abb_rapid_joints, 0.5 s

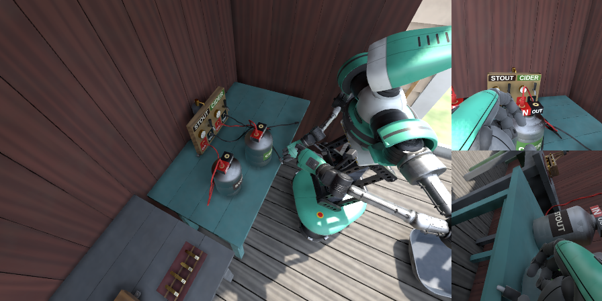R joints -7 22 -46 126 -26 -56 4, 361 -18 813, 47 -22 -86, 68 71 19, 14, tips 17 26 107, 18 68 108, 6 44 75, -10 40 66, -22 39 60. L joints 90 103 -81 135 149 -41 -12, 335 162 1141, -19 -75 -64, -84 45 -28, 14, tips 17 -26 107, 17 -68 108, 6 -44 74, -10 -40 66, -22 -39 60. Torso joints 285. Base. Camera 581 677 1898, 10 -58 -81, -99 -1 -11
T_ROB_R: MoveAbsJ [-6.9,22.0,-45.7,125.9,-26.2,-56.1,4.3], vmax, fine, tool0;
T_ROB_R: g_MoveTo 14.2;
T_ROB_R: Set_thumb [16.9,26.4,106.8];
T_ROB_R: Set_index [17.7,67.7,108.2];
T_ROB_R: Set_middle [6.2,43.5,74.6];
T_ROB_R: Set_ring [-10.0,40.0,65.9];
T_ROB_R: Set_little [-21.7,38.8,60.0];
T_ROB_L: MoveAbsJ [89.9,102.7,-81.4,135.1,149.2,-40.6,-12.2], vmax, fine, tool0;
T_ROB_L: g_MoveTo 14.4;
T_ROB_L: Set_thumb [17.3,-26.4,106.6];
T_ROB_L: Set_index [17.4,-67.9,107.7];
T_ROB_L: Set_middle [6.0,-43.6,74.1];
T_ROB_L: Set_ring [-9.8,-40.2,66.3];
T_ROB_L: Set_little [-21.7,-39.4,59.7];
Set_torso [285.3];
Set_base [0.0,0.0,0.0];

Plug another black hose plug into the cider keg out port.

T_ROB_R: MoveAbsJ [-7.8,21.6,-44.8,124.2,-27.8,-53.7,6.7], vmax, fine, tool0;
T_ROB_R: g_MoveTo 14.9;
T_ROB_R: Set_thumb [17.0,24.9,106.9];
T_ROB_R: Set_index [17.2,69.2,108.2];
T_ROB_R: Set_middle [6.2,43.5,74.8];
T_ROB_R: Set_ring [-10.0,40.0,65.6];
T_ROB_R: Set_little [-21.4,38.8,60.1];
T_ROB_L: g_MoveTo 14.3;
T_ROB_L: Set_thumb [17.1,-27.0,106.5];
T_ROB_L: Set_index [17.4,-67.8,107.7];
T_ROB_L: Set_middle [6.0,-43.8,73.6];
T_ROB_L: Set_ring [-10.2,-40.4,66.9];
T_ROB_L: Set_little [-21.6,-39.4,59.7];
Set_base [-0.2,0.0,0.0];
